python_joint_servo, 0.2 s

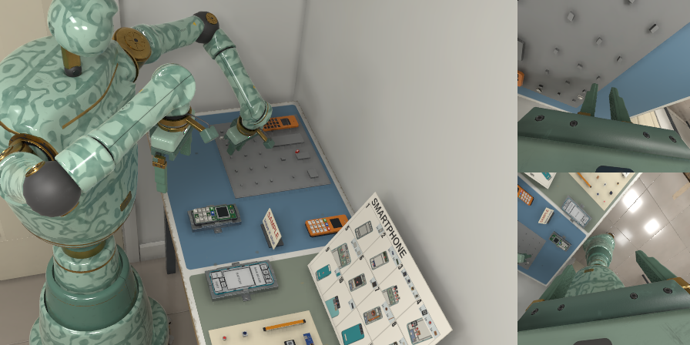R joints 138 36 -95 108 -93 123 -149, 347 -138 510, 0 0 -100, 0 -100 0, 110. L joints 61 74 -91 105 105 -98 37, 293 437 66, -32 15 -93, -47 -88 2, 22. Torso joints 393. Base. Camera 761 -1052 1465, -18 70 -69, 95 31 7
right.servo_j([2.405, 0.629, -1.655, 1.885, -1.615, 2.141, -2.598])
right.gripper.move(0.110)
left.servo_j([1.072, 1.283, -1.594, 1.835, 1.827, -1.706, 0.641])
left.gripper.move(0.022)
torso.move(0.393)
base.move(0.000, 0.000, 0.000)

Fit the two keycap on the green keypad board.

right.servo_j([2.405, 0.628, -1.656, 1.885, -1.615, 2.141, -2.599])
left.servo_j([1.062, 1.320, -1.571, 1.628, 1.919, -1.713, 0.524])
